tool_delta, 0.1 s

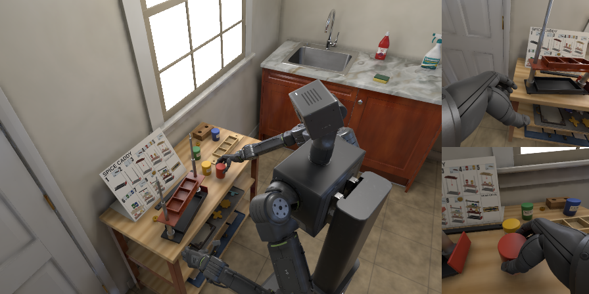R -47 1138 1165, -58 71 -40, -57 0 82, 49, tips 12 6 104, 18 68 105, 3 69 106, -11 66 102, -23 63 92. L -135 1063 631, 8 71 70, 99 0 -11, 59, tips 12 -5 105, 18 -77 106, 3 -77 105, -10 -77 102, -22 -75 92. Base. Camera 1217, -3 64 76, 100 4 0

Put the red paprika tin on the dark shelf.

R542471473503501497484t502523497i500491498m501493498r500499500l500500500 L500500500500500500499t500500500i500501500m500500500r500500499l499497500 B500500500
